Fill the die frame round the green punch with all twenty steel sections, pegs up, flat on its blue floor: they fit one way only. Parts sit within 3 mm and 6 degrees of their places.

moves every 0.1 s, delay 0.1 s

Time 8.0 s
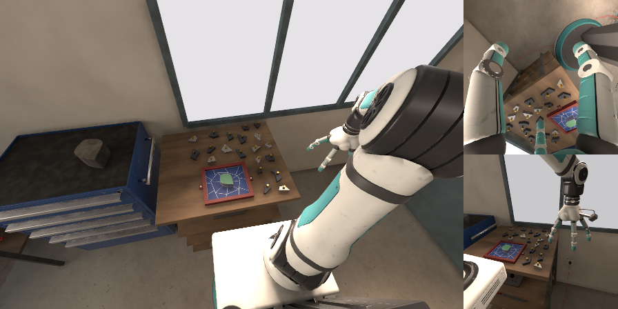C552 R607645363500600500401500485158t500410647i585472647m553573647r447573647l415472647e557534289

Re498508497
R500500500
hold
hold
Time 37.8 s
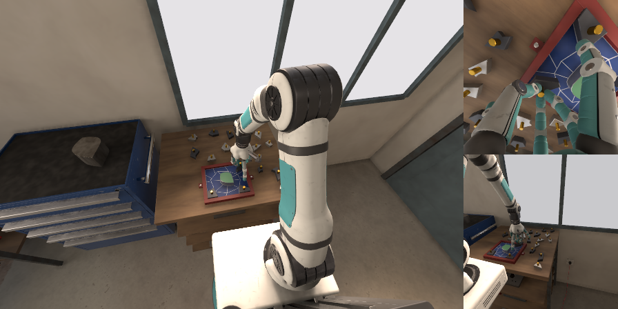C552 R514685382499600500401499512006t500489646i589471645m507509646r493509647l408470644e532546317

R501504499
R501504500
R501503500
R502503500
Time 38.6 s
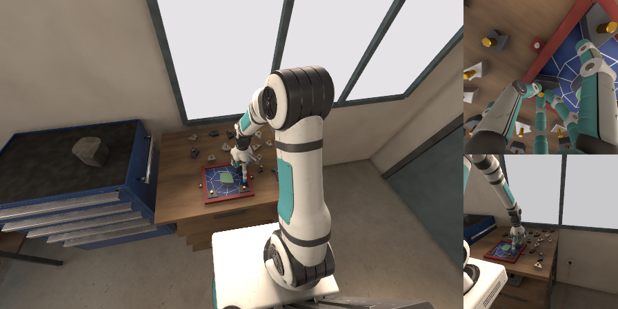C552 R515690383499600500401499512006t500489646i589471645m507509646r493509647l408470644e532548320

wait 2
Rt500512493m493491493r506490493l501500500
Rt500505497m497496497r503496497
Rt500499500m501500500r500501500l499500500
Rl499500500
Rt500499500m500501500r500501500
Rm500501500
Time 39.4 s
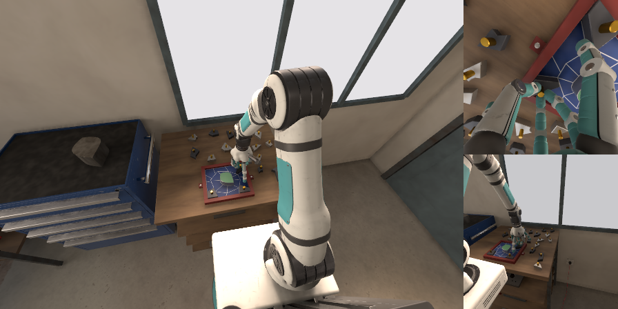C552 R514691383499600500401499512010t500487646i589471645m508511647r492511647l408470644e531549321

Rt500498500m501502500r499502500
Rt500498499r499502499
hold
Rt500499500i511497494r499501500l491497494
Ri516495491l488496492
Rt500499501l487496492
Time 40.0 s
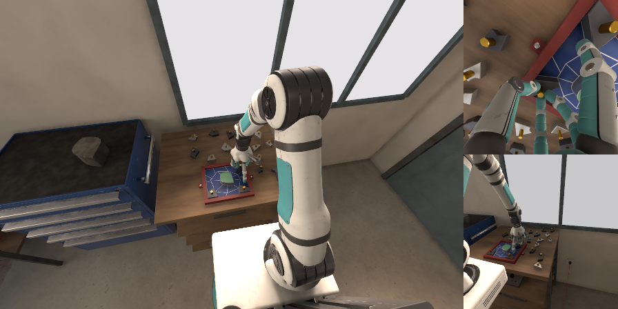C552 R514691383499600500401499512014t500485645i591471644m509512647r491512646l406470643e531549321

Ri512496491l488496491
R501494499i509497492l491497492
R502486500
R505481508501503501500i504498496l496499497
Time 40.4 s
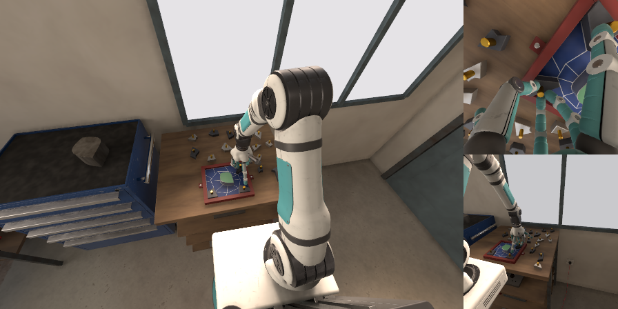C552 R515690382499600500401499512015t500484646i608465633m509512647r491513647l391465633e532548320

R508480518501507502500l498499498
R513486533501512502500
R518493546501517503500
R521499554502520504500i501500500
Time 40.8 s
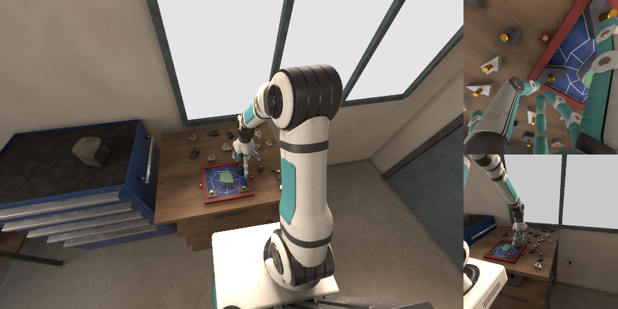C552 R517683391497600502403496523015t500484646i612463629m509512647r491513647l388464629e534548320

R523500558503521504500
R524499559503522504500
R523499560504522504500
R523499560504522503500
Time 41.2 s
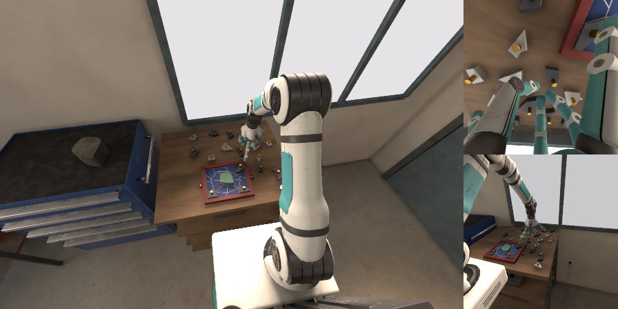C552 R527683416492600506415490552015t500484646i613463629m509512647r491513647l388463629e539557332

R523499560504522503500
R523499560505522503500
R523499559506522502500
R521499555505521502500
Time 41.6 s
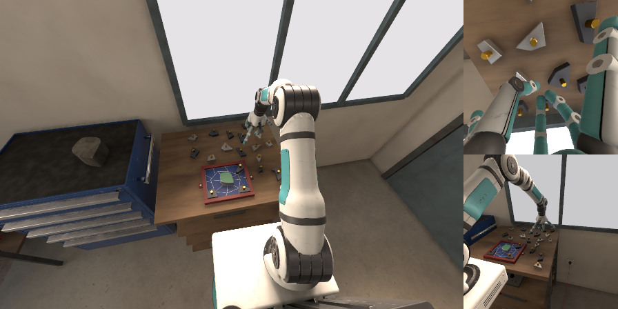C552 R536683443491599514437483576015t500484646i613463629m509512647r491513647l388463629e543572344

R518499550505519502500
R516500544505516501500
R513501537504514500500
R510503527503510500500
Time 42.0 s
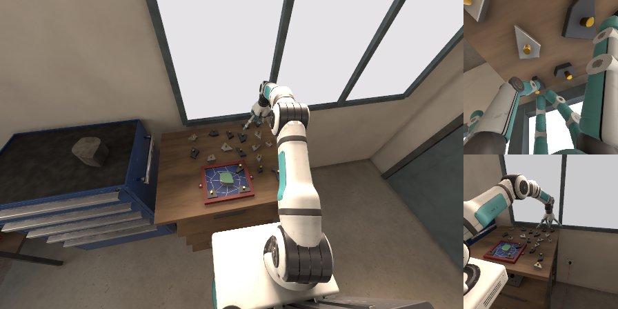C552 R544683465494597522461477589015t500484646i613463629m509512647r491513647l388463629e546591354

R505506514503505500500
R502505505502502500500
R500502500
hold
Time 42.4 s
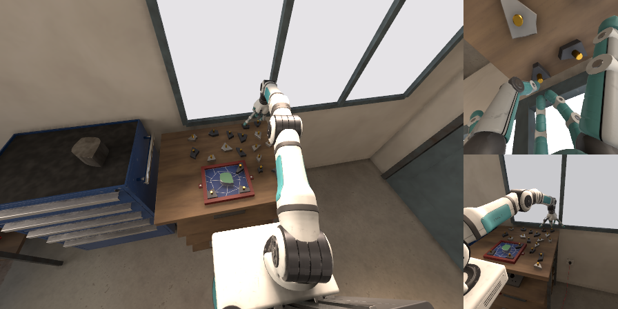C552 R547685473496597525470475592015t500484646i613463629m509512647r491513647l388463629e547604357

hold
hold
hold
R500505499t500498500m502502500r498502500
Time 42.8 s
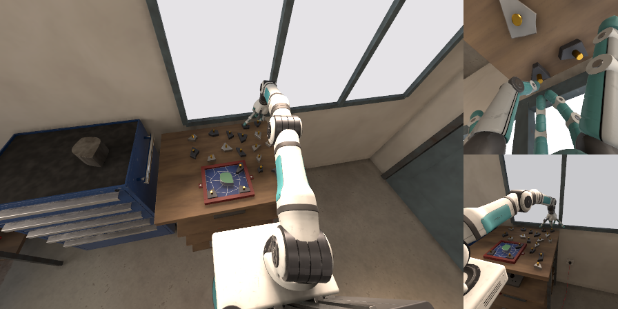C552 R547686473496597525470475592015t500484646i613463629m509512647r491513647l388463629e547604357

R500512499
R500516498
R500514498
R500511498
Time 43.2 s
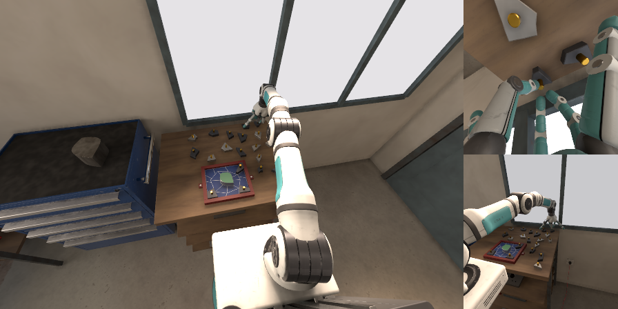C552 R547691473496597525470475592020t500482646i613463629m511514647r489515647l388463629e547607358

R500506499
hold
R501500498
hold
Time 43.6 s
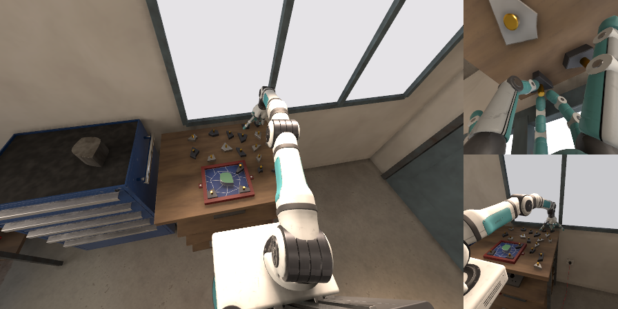C552 R547694473496597525470475592020t500482646i613463629m511514647r489515647l388463629e547609358

hold
hold
hold
R500499498
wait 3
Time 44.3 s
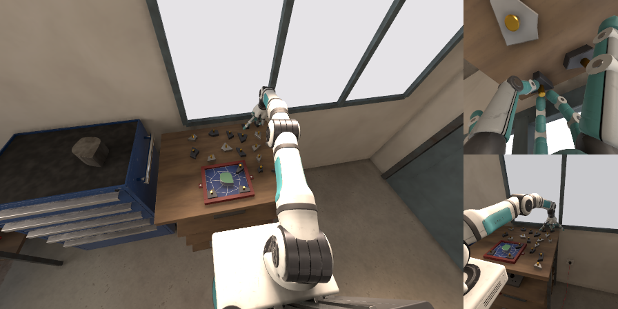C552 R547694473496597525470475592020t500482646i613463629m511514647r489515647l388463629e547609358

Rt500503500m498497500r502497500
Rt500504500m497496500r503496500
Rt500504500m497496500r503496500
Rt500504500m497496500r503496500
Rt500504501m496495500r503496500
